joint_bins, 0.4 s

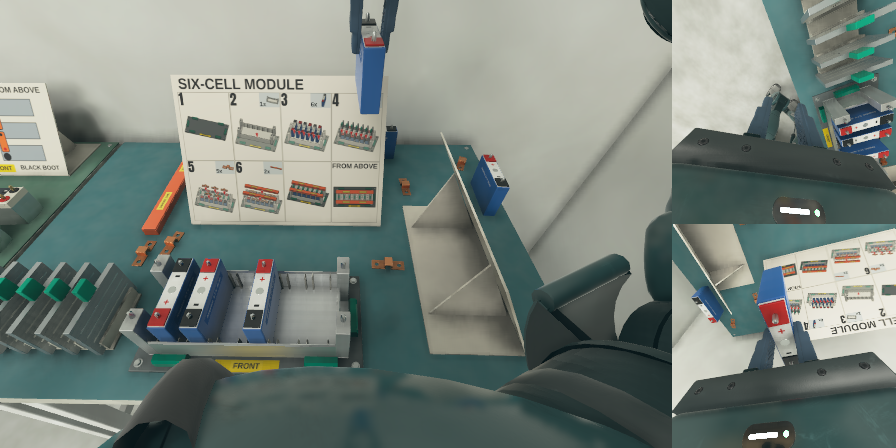R joints 120 45 -91 90 -83 105 67, 501 -256 364, 24 -11 -96, 38 92 -1, 27. L joints 119 74 -112 126 -80 90 -99, 350 302 180, 1 0 -100, 50 -87 0, 33. Torso joints 404. Base. Head -24 47. Camera 103 -32 491, 62 -27 -73, -40 -92 0

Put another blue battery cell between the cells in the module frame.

143 98 121 151 153 120 183 1 128 128 128 128 128 128 128 76 128 128 128 128 128 128
